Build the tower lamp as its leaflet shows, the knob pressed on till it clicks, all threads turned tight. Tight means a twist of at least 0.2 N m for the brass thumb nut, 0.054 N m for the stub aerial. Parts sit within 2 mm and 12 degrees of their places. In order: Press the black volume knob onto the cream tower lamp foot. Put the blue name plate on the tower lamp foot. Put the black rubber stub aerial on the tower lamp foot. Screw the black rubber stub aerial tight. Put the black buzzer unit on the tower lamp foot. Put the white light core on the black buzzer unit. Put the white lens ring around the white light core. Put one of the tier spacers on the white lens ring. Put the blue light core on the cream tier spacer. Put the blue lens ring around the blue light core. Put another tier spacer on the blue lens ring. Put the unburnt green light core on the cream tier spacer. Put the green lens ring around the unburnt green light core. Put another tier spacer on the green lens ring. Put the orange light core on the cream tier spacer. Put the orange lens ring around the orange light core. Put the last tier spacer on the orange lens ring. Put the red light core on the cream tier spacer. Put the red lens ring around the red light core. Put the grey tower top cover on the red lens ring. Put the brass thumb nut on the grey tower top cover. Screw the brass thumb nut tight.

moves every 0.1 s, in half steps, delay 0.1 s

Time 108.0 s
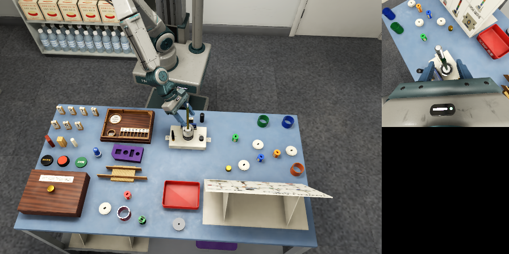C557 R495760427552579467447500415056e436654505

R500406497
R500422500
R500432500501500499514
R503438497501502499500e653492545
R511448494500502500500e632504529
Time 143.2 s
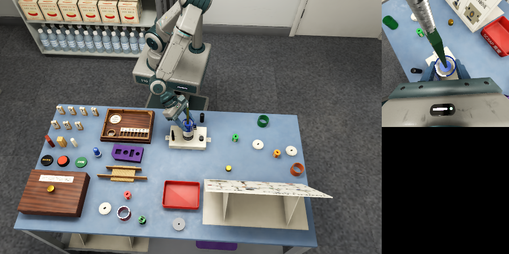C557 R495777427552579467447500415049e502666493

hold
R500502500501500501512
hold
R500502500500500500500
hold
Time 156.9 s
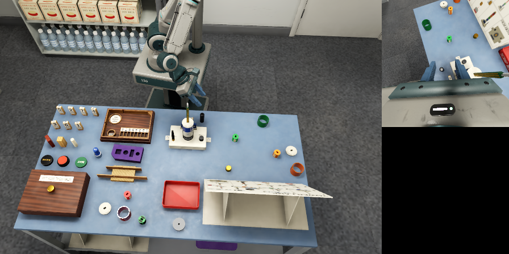C557 R515758447559579482471500404049e507660524

R601540475501488499500e562542470
R593554468501486499500e570554455
R581568460499486499500
R568578456499488499500
R557584454499488499500
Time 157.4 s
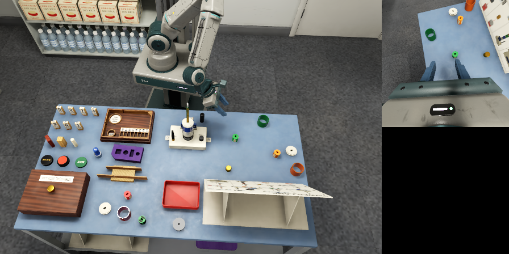C557 R539771440560579489483500401049e524674513

R548588452500490500500
R539580457500490500500
R529568464499492499500
R518548473
R510530482500498500500
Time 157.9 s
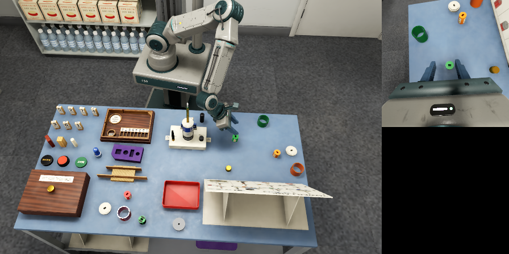C557 R550790429561579495491500400049e535692499

R502514491
R500504497
hold
hold
hold
R499510499
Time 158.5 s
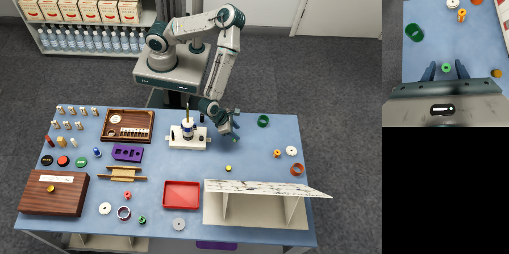C557 R551793428561579495492500400049e535693498

R499524499
R500538500
R500544500
R499536501
R499524501
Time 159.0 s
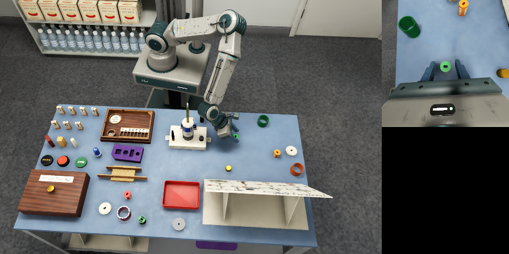C557 R551802428561579495492500400049e538699495

R500512500
R499508499
hold
hold
hold
R500498500500500497460
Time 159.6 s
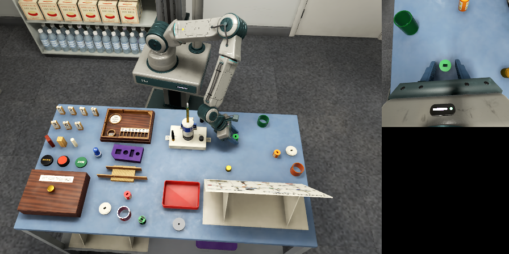C557 R551804428561579495492500400049e538701494

R500498500500500497460
R500500500500500500469
hold
hold
hold
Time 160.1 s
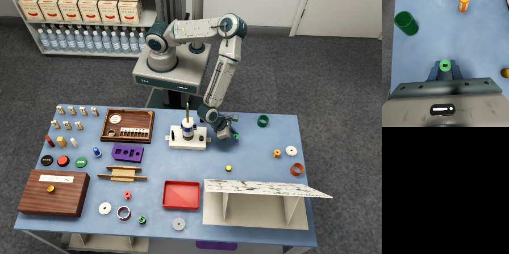C557 R551803428561579495492500400027e538701494

Re506508503
Re521530513
Re535550526
Re538562529
R500500500e537564530
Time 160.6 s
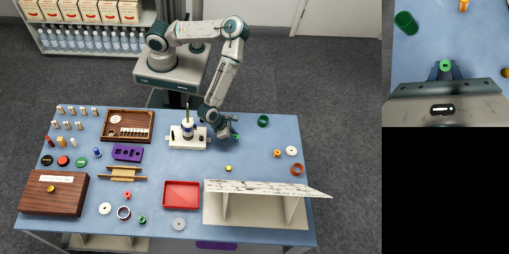C557 R551803428561579495492500400027e544709499

Re533568526
R500496500e525558523
R500484500e508514512
R499468499e489460501
R493444499500506500500e476422506
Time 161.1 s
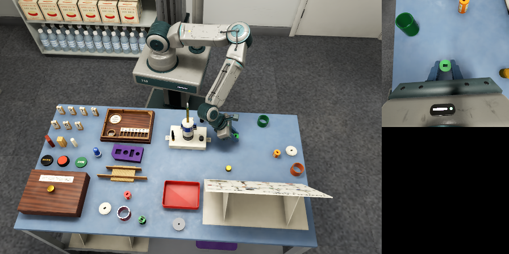C557 R551800428561579495492500400027e548716503

R487424499500514500500
R476414500500526500500
R466412499500534500500
R462410498500538500500
R462410498500538500500
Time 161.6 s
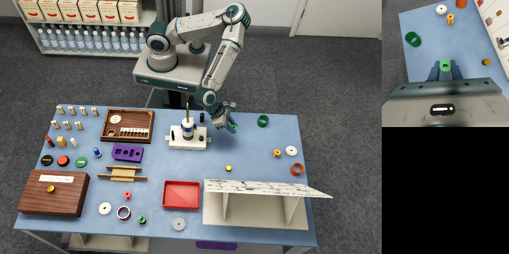C557 R544779427559579481469500405027e542697512

R463410496500540500500
R462410498500540500500e481458563
R462410498500540500500
R462412498500540500500
R462412498500540500500e485478559
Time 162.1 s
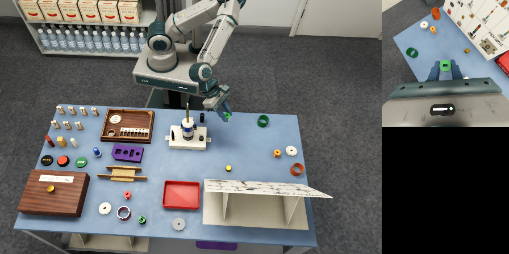C557 R534756427548579462438500422027e537686528

R459414498500540500500e496496553
R454420497500540500500e518526540
R449430497500538500500e537554522
R443442498500538500500e537556506
R438452498500540500500e524538500
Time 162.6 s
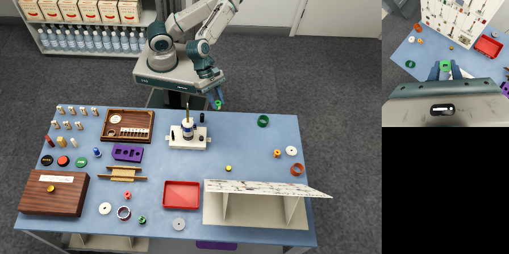C557 R522737427532579448415500448027e541693537

R428462497500540500500e513520498
R421470499499540501500e509514492
R421480499500538500500e508512485
R425490500500534500500e509512481
R433498499500528500500e507512480
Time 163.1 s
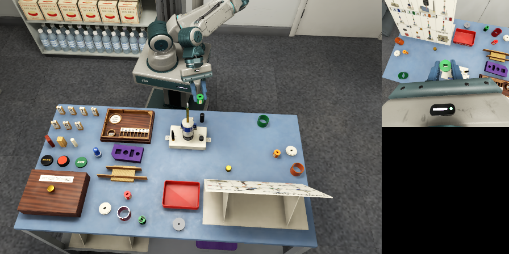C557 R503730427513579440402501479027e544697534

R449500500501520501500
R466500499500514500500
R479502500500508500500
R489502501499504501500
R494500500
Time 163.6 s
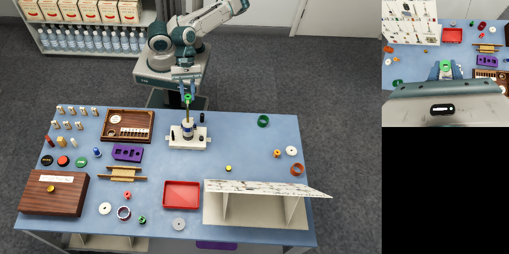C557 R494730427506579439400500491027e544697531

hold
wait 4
R500510500
R500518503
R500522503
R500520500e505512497
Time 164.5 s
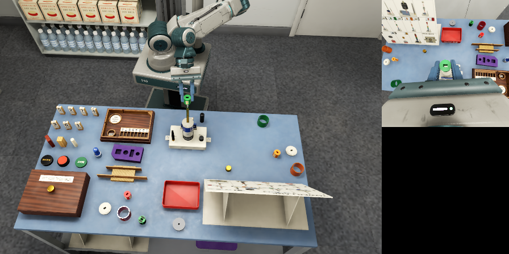C557 R494732427506579438400500491027e545698532

R500526500
R500532500
R500536500
R500542500e508516494
R500558500e511522494
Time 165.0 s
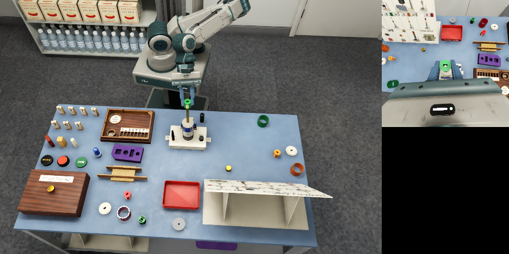C557 R494740427506579438400500491027e546701531

R500572500e504508498
R499584501e497496500
R499584501e501502496
R500574500e508518488
R500556500
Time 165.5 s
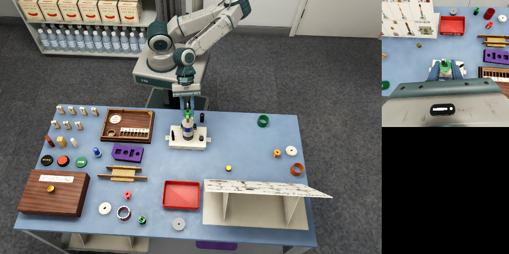C557 R494760427506578438400500491027e548704530

R499538501e504508490
R499524501e497494495
R499512501e490480499
R500506500e489478501
hold
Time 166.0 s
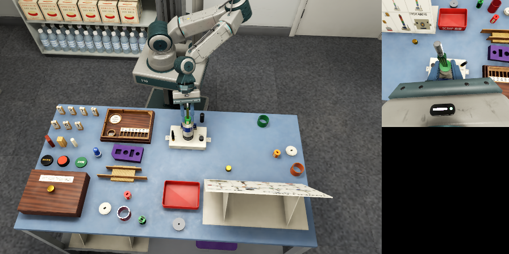C557 R494767427506578438400500491027e547702528

hold
R500504500501502501513
hold
R500500500500500500500
R500498500
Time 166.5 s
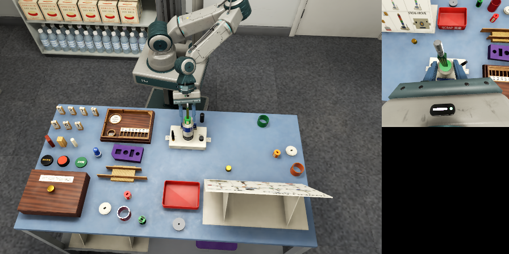C557 R494768427505579439400500492040e547702529

hold
Re508518497
Re517538493
Re521550492
R499498501e514536496
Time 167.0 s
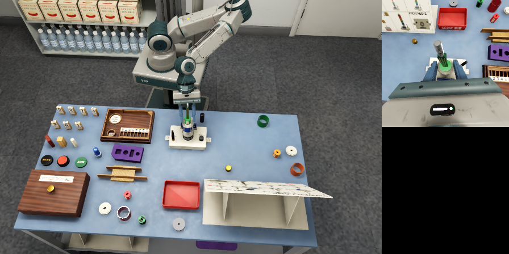C557 R494767427505579439400500491040e549708528

R498488509e498494511
R497474521e483458531
R496454537e486468546
R497448540e502512542
R499466526e518548516
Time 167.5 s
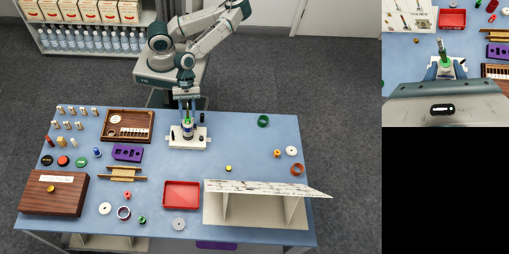C557 R494761432505579439400500491040e548706535

R500488508e525566490
Re524568476
Re520566475
R500500500500500500530e517568472
R510498507
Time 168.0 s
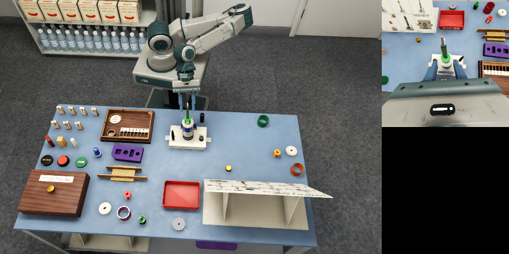C557 R494758434505579439400500491042e554723531

R529494518
R531492522
R518494513
hold
hold
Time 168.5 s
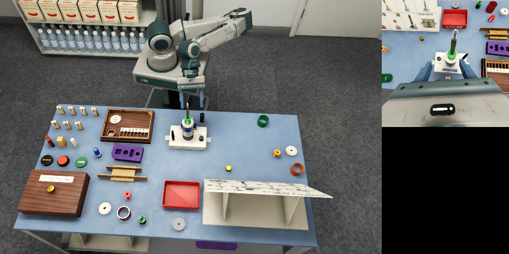C557 R499757437505579439400500492070e554726538

hold
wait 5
R501500501503496500500
R504502504507494498500
R507504507514490499500e488448495
R512504511521486503500e479422500
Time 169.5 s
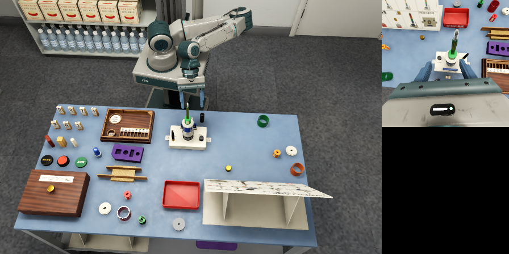C557 R499757438507581441401501489070e553721537

R516504512526480504500e473410497
R519504512527478506500e471416493
R524504506527476508500e478438483
R530500500527476508500e486462474
R540498485525476509500e492480464
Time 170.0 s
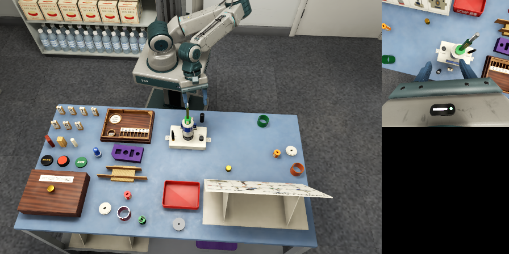C557 R504758440511592463404500471070e548704534

R548498473522474509500e492484458
R556494461517474508500e495490455
R558492456514476505500e494494452
R551492457512480505500e496498456
R540494464507484504500e497500465
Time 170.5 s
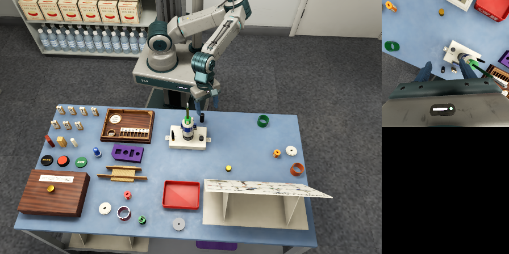C557 R518757432511598482413500451070e546701522

R527496476503488503500
R516498485501492501500
R508498494
hold
hold
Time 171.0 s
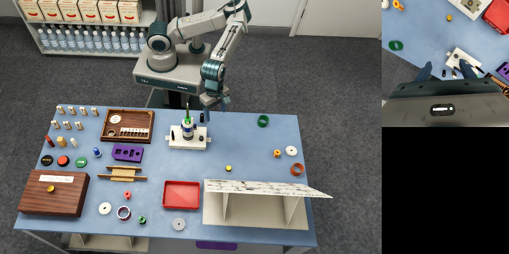C557 R523756427510598486417500444070e546701519

hold
hold
Re482462505
Re459424509
R499500501e444406509
Re438412506
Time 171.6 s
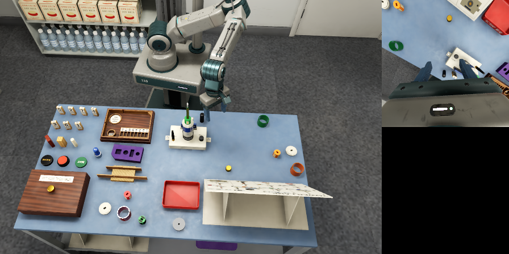C557 R523756427510598486417500444070e539689520

Re435418501
Re432426495
Re431432490
R500500500e430438486
Re430444483
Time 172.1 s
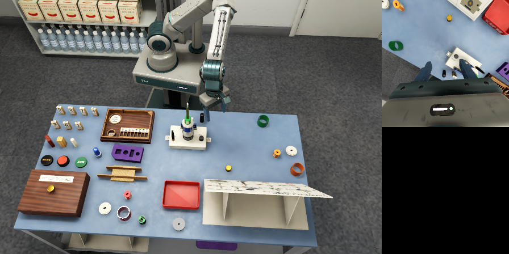C557 R523756427510598485417500444070e522670519

Re431452481
Re432458480
Re436464478
Re441470476
Re445476478
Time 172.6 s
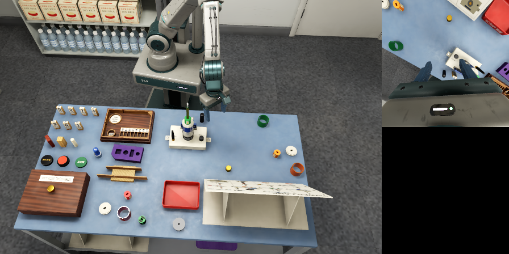C557 R523756427510598485417500444070e505660514

Re448480477
Re458484481
hold
R501500501
hold
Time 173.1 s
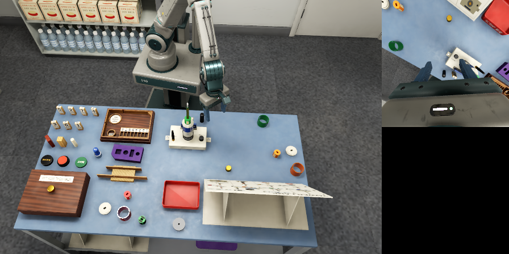C557 R523756427510598485417500444070e497657511

hold
hold
R507504504499498499500
R519512509497494497500
R538522515494490495500e521508513
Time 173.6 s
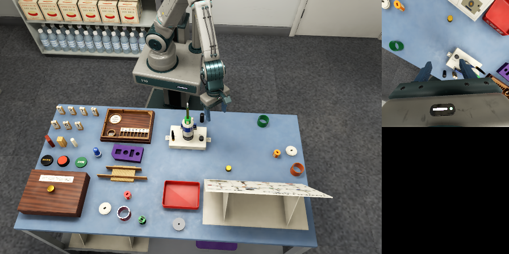C557 R525757428511598484418500443070e497657511

R556532521491484492500e538514521
R575542527488480489500e547518526
R584548532485478487500e548520524
R590552535484476485500e548522524
R591552536484476485500e548524519
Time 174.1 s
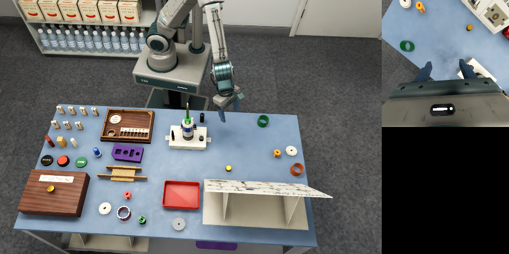C557 R544768434524594477429501429070e509662517

R591552533486476485500e547528513
R591552533488476484500e547532510
R593552534489474482500e552538511
R591550536489474482500e562548521
R590548535489476482500e574560534
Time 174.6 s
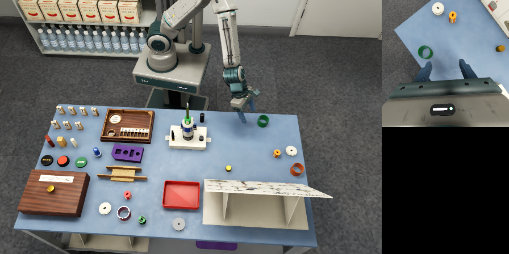C557 R567781443542587474446501416070e523671520

R584546532489478482500e580574545
R572538527491482484500e570574544
R558530519494484486500e554564535
R539518513498488490500e532542521
R523512507498494493500e516524509
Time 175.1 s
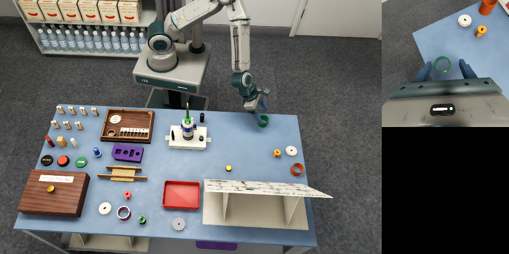C557 R584791449555580476460500408070e538687529

R512504505
hold
hold
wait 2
R500512500
R501524501
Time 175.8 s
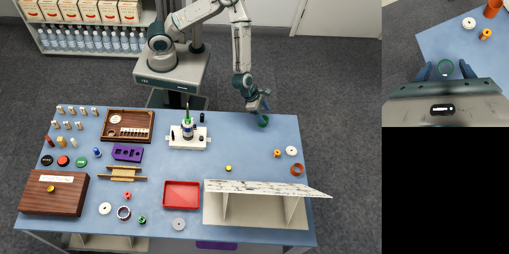C557 R586792450557579476461501408070e539689530

R502540504
R500544503
R500538500
R500524500e517528505
R499514501e515524511
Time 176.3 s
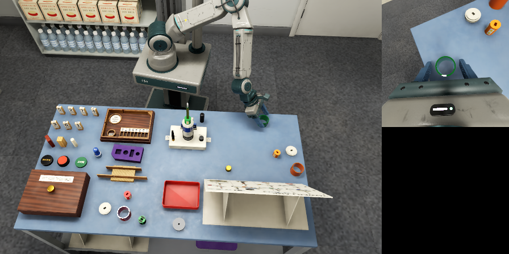C557 R586801450557579476461501408070e544697530

Re511520512
R500502500
hold
hold
R500500500500498500460
R500500500500498500460
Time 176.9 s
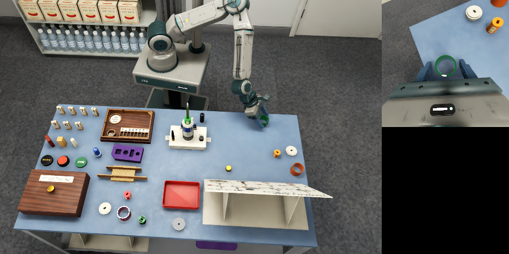C557 R586802450557579476461501408070e545699532

R499500499500500500460
R500500500500500500490
R500500500500500500490
R500500500500500500490
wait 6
R500488500
R497470500
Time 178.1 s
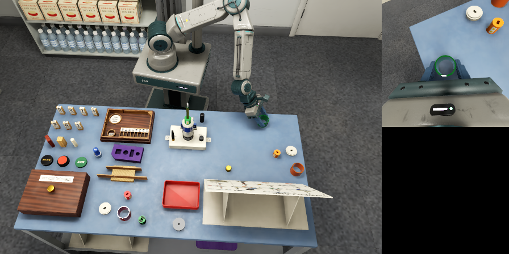C557 R586801450557579476461501408049e545699532

R484446497
R467428492
R444422485e456432495
R425426482e450430487
R417428479
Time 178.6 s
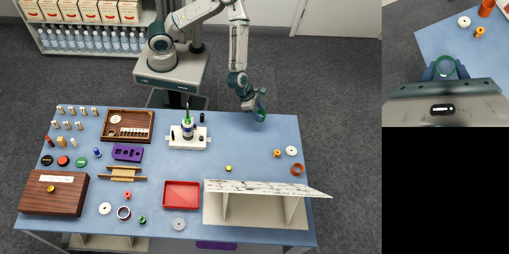C557 R576785448557579476461500408049e536685531

R415428478
R415430478
R415430478
R415430478
R415428478
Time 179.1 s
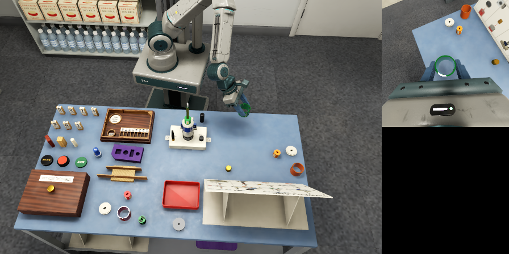C557 R553766442557579476461500408049e522670529

R415430478501498501500
R415430478
R417428476
R417428476
R414430477
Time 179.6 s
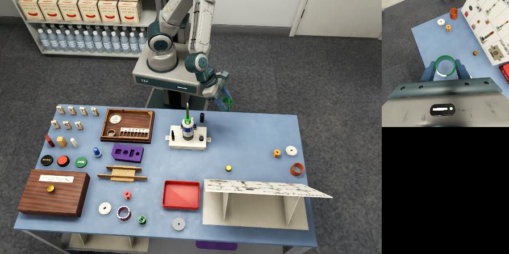C557 R531748437557579477462501408049e505659527

R414432477
R414432477
R414434477e457482491
R414438477e462486485
R418444478500498500500e464488484
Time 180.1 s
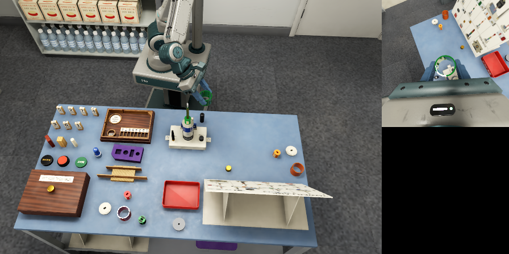C557 R509731431557579477462500408049e493653525

R428458481e465490482
R444474485e469492483
R464500489e474492484
R478524494e479496484
R489544498e483498483
